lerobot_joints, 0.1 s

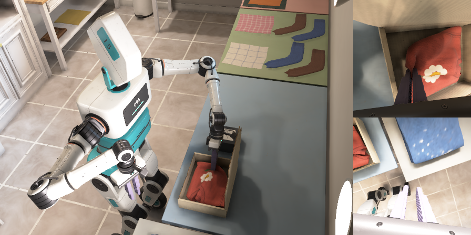R joints 132 81 -108 131 -70 103 71, 301 -329 277, 0 0 -100, -34 -94 0, 20. L joints 82 38 -105 96 -89 51 -116, 473 82 42, 5 -37 -93, 13 -92 37, 4. Torso joints 375. Base. Camera 868 -948 1452, -35 63 -69, 90 43 -7
{"right_j1.pos": 132.1, "right_j2.pos": 80.9, "right_j3.pos": -108.4, "right_j4.pos": 130.9, "right_j5.pos": -69.7, "right_j6.pos": 103.3, "right_j7.pos": 71.3, "right_grip.pos": 16, "left_j1.pos": 82.3, "left_j2.pos": 37.7, "left_j3.pos": -104.9, "left_j4.pos": 96.4, "left_j5.pos": -88.8, "left_j6.pos": 51.0, "left_j7.pos": -115.7, "left_grip.pos": 3, "t1.pos": 375.5, "forward.pos": 0.0, "left.pos": 0.0, "turn_left.pos": 0.0}

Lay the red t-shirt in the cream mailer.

{"right_j1.pos": 132.1, "right_j2.pos": 80.9, "right_j3.pos": -108.4, "right_j4.pos": 130.9, "right_j5.pos": -69.7, "right_j6.pos": 103.3, "right_j7.pos": 71.3, "right_grip.pos": 16, "left_j1.pos": 82.1, "left_j2.pos": 38.0, "left_j3.pos": -104.9, "left_j4.pos": 96.4, "left_j5.pos": -88.9, "left_j6.pos": 50.8, "left_j7.pos": -116.0, "left_grip.pos": 0, "t1.pos": 375.5, "forward.pos": 0.0, "left.pos": 0.0, "turn_left.pos": 0.0}
